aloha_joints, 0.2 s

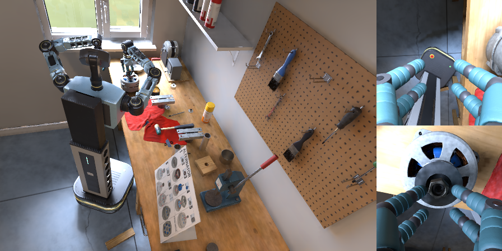R joints 100 9 -81 73 97 -102 -163, 493 5 163, 0 0 -100, -66 -75 0, 31, tips 18 -23 131, 19 24 131, -19 23 131, -19 -23 131. L joints 114 52 -88 114 -68 103 6, 398 181 200, 2 2 -100, 51 -86 0, 36, tips 19 26 131, 19 -26 131, -19 -26 131, -19 25 131. Torso joints 674. Base. Camera -919 -617 1281, 69 3 -72, 24 -95 19
[1.996, 0.901, -1.530, 1.994, -1.195, 1.802, 0.102, 0.32, 0.019, 0.026, 0.131, 0.019, -0.026, 0.131, -0.019, -0.026, 0.131, -0.019, 0.025, 0.131, 1.749, 0.162, -1.421, 1.272, 1.688, -1.788, -2.850, 0.27, 0.018, -0.023, 0.131, 0.019, 0.024, 0.131, -0.019, 0.023, 0.131, -0.019, -0.023, 0.131, 0.674, 0.000, 0.000, 0.000]

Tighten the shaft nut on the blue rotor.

[1.996, 0.901, -1.530, 1.994, -1.195, 1.802, 0.102, 0.32, 0.019, 0.026, 0.131, 0.019, -0.026, 0.131, -0.019, -0.025, 0.131, -0.019, 0.025, 0.130, 1.749, 0.162, -1.421, 1.272, 1.688, -1.788, -2.848, 0.22, 0.018, -0.017, 0.130, 0.019, 0.019, 0.131, -0.019, 0.019, 0.131, -0.019, -0.019, 0.131, 0.674, 0.000, 0.000, 0.000]
